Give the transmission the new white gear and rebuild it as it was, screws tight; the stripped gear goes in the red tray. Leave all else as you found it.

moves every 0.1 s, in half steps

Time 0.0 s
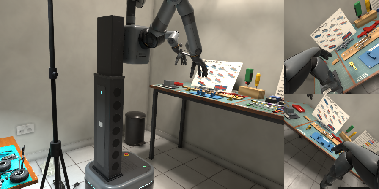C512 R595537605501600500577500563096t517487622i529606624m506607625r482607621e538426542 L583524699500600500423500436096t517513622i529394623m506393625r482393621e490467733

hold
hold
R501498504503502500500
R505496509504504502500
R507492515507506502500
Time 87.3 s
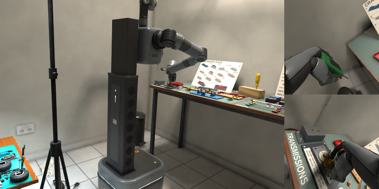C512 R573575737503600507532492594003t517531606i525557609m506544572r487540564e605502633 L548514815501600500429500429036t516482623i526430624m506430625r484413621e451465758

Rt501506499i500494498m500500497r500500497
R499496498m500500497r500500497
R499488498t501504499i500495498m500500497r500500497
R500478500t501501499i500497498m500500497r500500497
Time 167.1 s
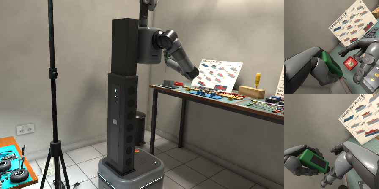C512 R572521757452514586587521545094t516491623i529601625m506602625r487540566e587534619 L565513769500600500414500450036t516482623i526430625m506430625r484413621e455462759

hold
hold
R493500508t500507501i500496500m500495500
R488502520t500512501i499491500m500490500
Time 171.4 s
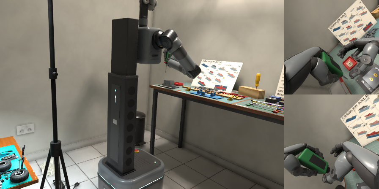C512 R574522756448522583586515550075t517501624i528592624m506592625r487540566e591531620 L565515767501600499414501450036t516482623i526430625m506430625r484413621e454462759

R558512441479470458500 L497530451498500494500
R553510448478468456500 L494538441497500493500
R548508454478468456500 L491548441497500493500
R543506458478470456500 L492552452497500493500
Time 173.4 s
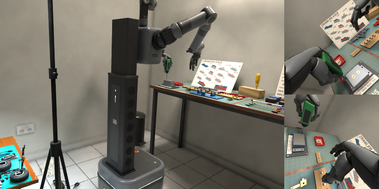C512 R614534713500600501511499599075t517501624i528592624m506592625r487540566e604439612 L564535753508600497414505450036t516482623i526430625m506430625r484413621e454467759

hold
L499498498
L500500497504500502500
L500502497508500504500
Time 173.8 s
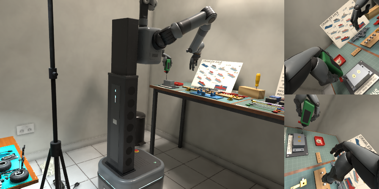C512 R614534713501600501511499599075t517501624i528592624m506592625r487540566e604439613 L563535753508600498414505450036t516482623i526430625m506430625r484413621e454467759

hold
L499500498
L500506500
L500514500
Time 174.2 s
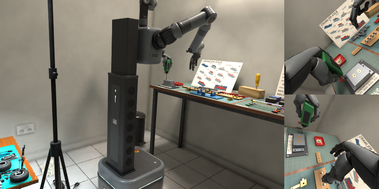C512 R614534713501600501511499599075t517501624i528592624m506592625r487540566e604439613 L563537753507600500414506450036t516482623i526430625m506430625r484413621e455467760

L499518498
L499518498
L499520498
hold
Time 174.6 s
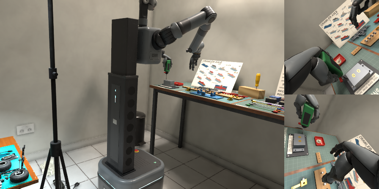C512 R614533713501600501511499599075t517501624i528592624m506592625r487540566e604439613 L564537753507600501414506450036t516482623i526430624m506430625r484413621e455468760

hold
hold
hold
R501500502
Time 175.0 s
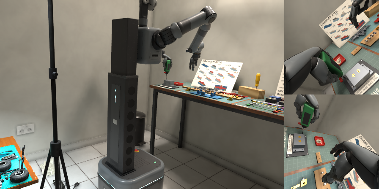C512 R614533713501600501511499599075t517501624i528592624m506592625r487540566e604439613 L564537753507600501414506450036t516482623i526430624m506430625r484413621e455468760

hold
hold
L498520501
hold
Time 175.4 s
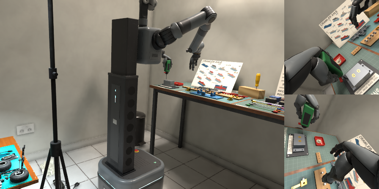C512 R614533713501600501511499599075t517501624i528592624m506592625r487540566e604439612 L564537753507600501414506450036t516482623i526430624m506430625r484413621e455468760

hold
hold
hold
hold
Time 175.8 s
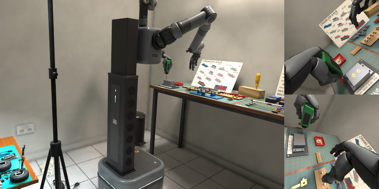C512 R614533713501600501511499599075t517501624i528592624m506592625r487540566e604439612 L564538753507600501414506450036t516482623i526430624m506430625r484413621e455468760

hold
L498518501
hold
L498518501
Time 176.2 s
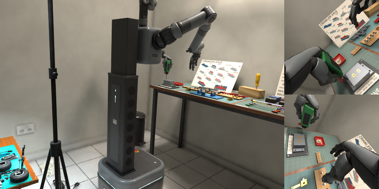C512 R614533713501600501511499599075t517501624i528592624m506592625r487540566e604439612 L564538753507600501414506450036t516482623i526430624m506430625r484413621e455468760

hold
L498518501
hold
hold
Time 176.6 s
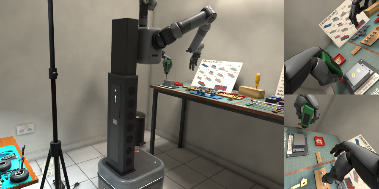C512 R614533713501600501511499599075t517501624i528592624m506592625r487540566e604439612 L564538753507600501414506450036t516482623i526430624m506430625r484413621e456468760

L498518501
hold
hold
hold
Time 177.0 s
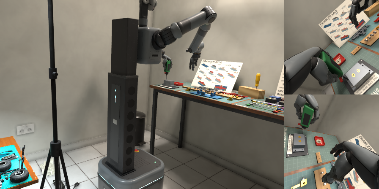C512 R614533713501600501511499599075t517501624i528592624m506592625r487540566e604439612 L564538753507600501414506450036t516482623i526430624m506430625r484413621e456468760

L498516501
hold
hold
hold
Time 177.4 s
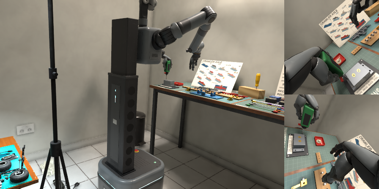C512 R614533713501600501511499599075t517501624i528592624m506592625r487540566e604439612 L564538753507600501414506449036t518482623i526430624m506431624r484413621e456468760

hold
hold
hold
R503502500
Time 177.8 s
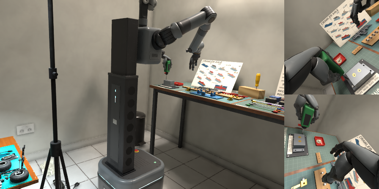C512 R614533713501600501511499599075t517501624i528592624m506592625r487540566e604439613 L563538754507600501415506448035t523483623i526430624m506433624r484413621e455468760

hold
L502516496498502501500
L500512497498492501500
L500506497497480500500
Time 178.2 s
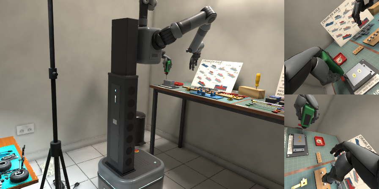C512 R614533713501600501511499599075t517501624i528592624m506592625r487540566e604439612 L563538753506600501417506445035t522483623i526430624m506432624r484413621e456469760

L499502498499474498500
L497496500500474500500
R498500501 L497490500500482500500
L498486501500494500500
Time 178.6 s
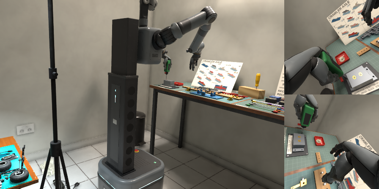C512 R614534713500600501511499599075t517501624i528592624m506592625r487540566e604439612 L563537753506600501428505431036t518482623i526430625m506431625r484413621e459469761

L500488500
hold
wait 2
R500500500
L497496500
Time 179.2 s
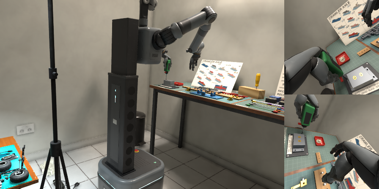C512 R614534713500600501511499599075t517501624i528592624m506592625r487540566e604439612 L563537753506600501427505432036t518482623i526430625m506431625r484413621e459469761

L497490500
L496482501500502500500
L472478512500512500500
R500500497 L450480517500524500500
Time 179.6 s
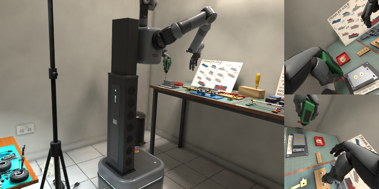C512 R614534713500600501511499599075t517501624i528592624m506592625r487540566e604439612 L562534754506600501426505433036t518482623i526430625m506431625r484413621e455467760

R497498500 L462494487499530498500
L490508452499528498500
R502500499 L505512455500518500500
L508506481
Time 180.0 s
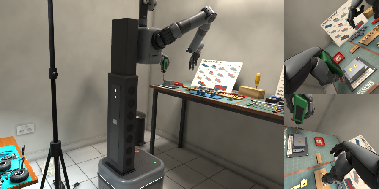C512 R614533713501600501511499599075t517501624i528592624m506592625r487540566e604439613 L556534749507600500414506449036t518482623i526430625m506431625r484413621e448465758

hold
hold
R497498500
hold
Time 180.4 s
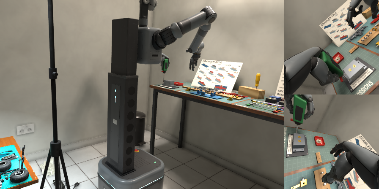C512 R614534713500600501511499599075t517501624i528592624m506592625r487540566e604439612 L557535749507600500414506449036t518482623i526430625m506431625r484413621e449465758

R500500500
L500502497498500501500
R500500500 L501504494497500500500
hold
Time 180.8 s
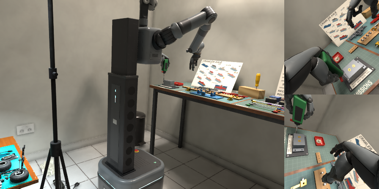C512 R614534713500600501511499599075t517501624i528592624m506592625r487540566e604439612 L557535748507600499414505449036t518482623i526430625m506431625r484413621e449466758

L498500497
L497506500
L499514498
L502518499
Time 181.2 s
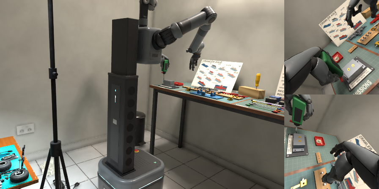C512 R614534713501600501511499599075t517501624i528592624m506592625r487540566e604439612 L557537748507600499414505449036t518482623i526430625m506431625r484413621e449466758

L499520498
hold
L498520501
hold
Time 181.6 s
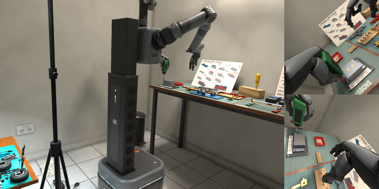C512 R614533713501600501511499599075t517501624i528592624m506592625r487540566e604439613 L557537748507600499414506450036t517482623i526430624m506430624r484413621e449467758

hold
hold
L498520501498500501500
hold
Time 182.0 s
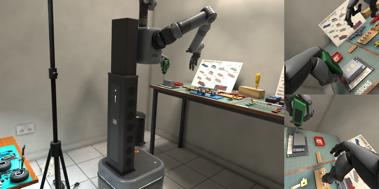C512 R614533713501600501511499599075t517501624i528592624m506592625r487540566e604439613 L557537748507600499414506450036t517482623i526430624m506430624r484413621e450467758

hold
hold
L497520502
hold
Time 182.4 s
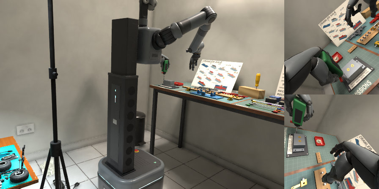C512 R614533713501600501511499599075t517501624i528592624m506592625r487540566e604439613 L557538748507600499414506450036t517482623i526430624m506430624r484413621e450467758

hold
hold
hold
hold
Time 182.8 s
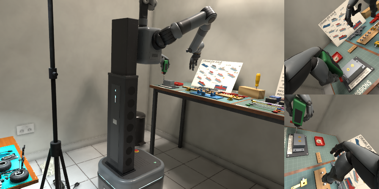C512 R614533713501600501511499599075t517501624i528592624m506592625r487540566e604439613 L557538748507600499414506450036t517482623i526430624m506430624r484413621e450467758

hold
L498520501
L497520502
hold
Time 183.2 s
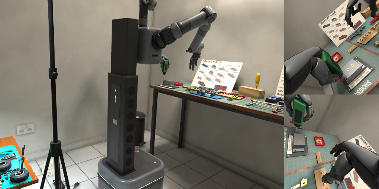C512 R614533713501600501511499599075t517501624i528592624m506592625r487540566e604439613 L557538748507600499414506450036t517482623i526430624m506430624r484413621e450467758

hold
R501502502
L498518501
L498518501
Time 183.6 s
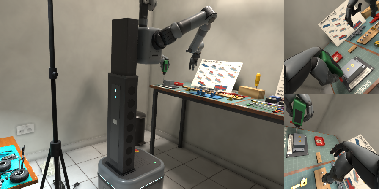C512 R614533713501600501511499599075t517501624i528592624m506592625r487540566e604439612 L557538748507600499414506450036t517482623i526430624m506430624r484413621e450467758

hold
hold
hold
L498516501
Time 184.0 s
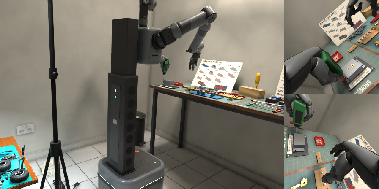C512 R614533713501600501511499599075t517501624i528592624m506592625r487540566e604439612 L557538748507600499414506449035t521483623i526430624m506432624r484413621e450467758

hold
R504502502
hold
L502516496
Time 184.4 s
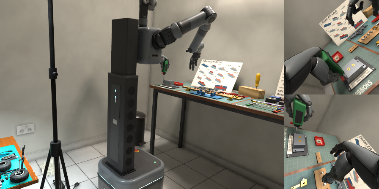C512 R614533713501600501511499599075t517501624i528592624m506592625r487540566e604439612 L557538748507600500415506448035t523483623i526430624m506433624r484413621e450467758

hold
hold
L500512497498496501500
L500506497497486500500
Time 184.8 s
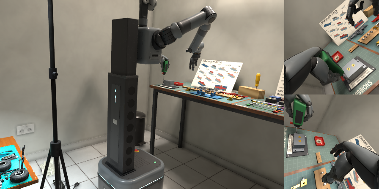C512 R614533713501600501511499599075t517501624i528592624m506592625r487540566e604439612 L557538748507600500415506448035t523483623i526430624m506433624r484413621e450467758

L499502498497480500500
L499496498498480501500
R498500501 L497490500500488500500
L497486500
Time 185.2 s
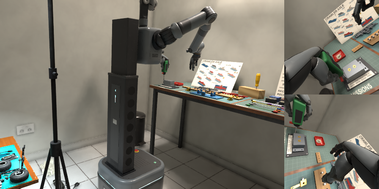C512 R615534713500600501511499599075t517501624i528592624m506592625r487540566e604439612 L557538748507600500423505436036t519482623i526430625m506431624r484413621e452468759

L499486498500500500500
L499492498
hold
hold
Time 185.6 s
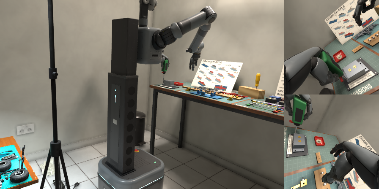C512 R614533713501600501511499599075t517501624i528592624m506592625r487540566e604439612 L556536748507600500423505436036t518482623i526430625m506431624r484413621e452467759

hold
hold
L499486498
L499472498
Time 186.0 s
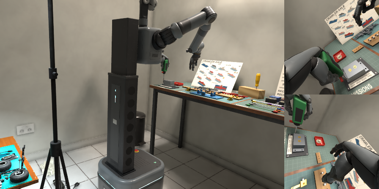C512 R614534713501600501511499599075t517501624i528592624m506592625r487540566e604439612 L556536748507600500424505436036t518482623i526430625m506431624r484413621e451467759

L500456500
R500500497 L505446493500502500500e501476494
L521446475500506500500
L541452452500512500500
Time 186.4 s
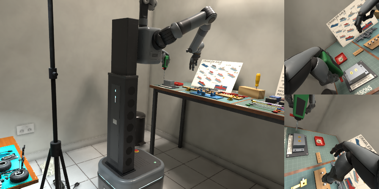C512 R614534713501600501511499599075t517501624i528592624m506592625r487540566e604439612 L557527747507600500423505436036t518482623i526430625m506431624r484413621e452463758

R502500499 L556470435500516500500
L560492431500516500500
L558518435500514500500
L550538444500514500500
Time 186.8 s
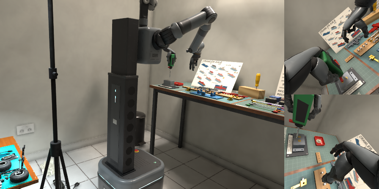C512 R615534713501600501511499599075t517501624i528592624m506592625r487540566e604439612 L570524732506600499416505446036t518482623i526430625m506431624r484413621e468466761

L528546468
L507544489
R496498501 L497534500
L496524501
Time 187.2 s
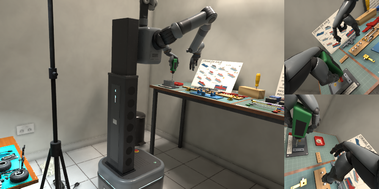C512 R615534713500600501511499599075t517501624i528592624m506592625r487540566e604439612 L574532728506600499414505450036t518482623i526430625m506431624r484413621e474471762

L497512500
R502500499
hold
hold
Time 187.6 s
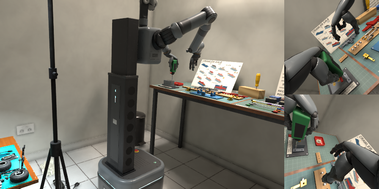C512 R614534713500600501511499599075t517501624i528592624m506592625r487540566e604439612 L574535728506600499414505450036t518482623i526430625m506431624r484413621e474472762

R499500498 L500500497499500498500
L501502494497500500500
hold
L502500499
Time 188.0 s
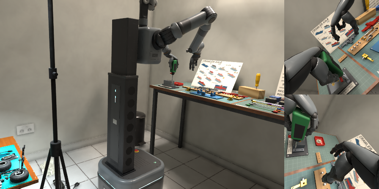C512 R614534713501600501511499599075t517501624i528592624m506592625r487540566e604439612 L574536727506600497414504449036t518482623i526430625m506431624r484413621e474472762

L502506499
L499514498
L499518498
L499518498
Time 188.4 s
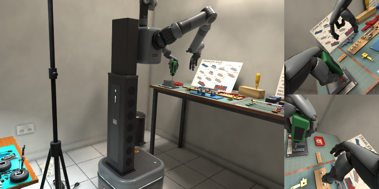C512 R614534713501600501511499599075t517501624i528592624m506592625r487540566e604439612 L574538727506600497414504450036t518482623i526430625m506431624r484413621e475474762

L500510500
L499502498
hold
hold
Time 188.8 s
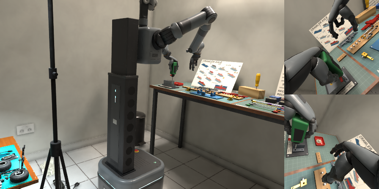C512 R614534713501600501511499599075t517501624i528592624m506592625r487540566e604439612 L574540727506600497414504450036t518482623i526430625m506431624r484413621e475474762

L500500500
hold
hold
L500502500
hold
hold
L498504501
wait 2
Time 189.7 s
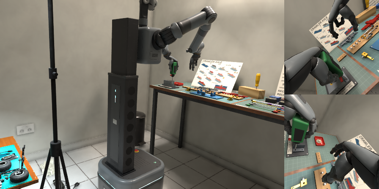C512 R614534713501600501511499599075t517501624i528592624m506592625r487540566e604439612 L574540727506600497414504449036t518482623i526430624m506431624r484413621e475474762

hold
L502504499
hold
hold
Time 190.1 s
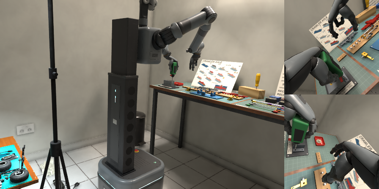C512 R614534713501600501511499599075t517501624i528592624m506592625r487540566e604439612 L574540727506600498414504449036t518482623i526430624m506431624r484413621e475475762

hold
L500504500
hold
hold
L500506500
hold
hold
L500508500
hold
hold
L498510501
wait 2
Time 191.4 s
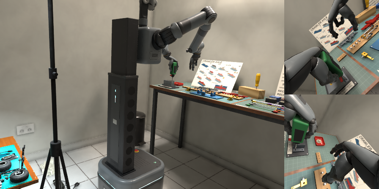C512 R614533713501600501511499599075t517501624i528592624m506592625r487540566e604439612 L574541727506600498414504449036t518482623i526430624m506431624r484413621e475475762

L500512500
hold
hold
hold
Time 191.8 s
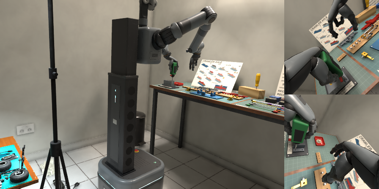C512 R614533713501600501511499599075t517501624i528592624m506592625r487540566e604439612 L574541727506600498414504449036t518482623i526430624m506431624r484413621e475475762

hold
L498510501
L498512501
hold
